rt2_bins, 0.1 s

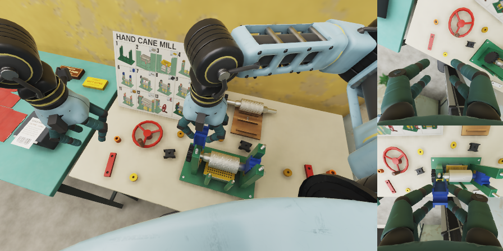R 311 -95 268, 0 0 -100, -49 -87 0, 24, tips 19 -20 130, 19 21 130, -19 20 131, -19 -20 131. L 362 169 276, 0 0 -100, -2 -100 0, 38, tips 18 27 131, 19 -27 131, -19 -27 131, -19 27 131. Base. Camera 118 -15 651, 48 -12 -87, -23 -97 0

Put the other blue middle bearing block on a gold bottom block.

0 128 128 123 128 128 128 234 128 128 128 128 128 128 128 128 128 128 128 128 128 128 128 128 128 128 169 128 128 128 128 128 128 128 128 128 128 128 128 128 128 128
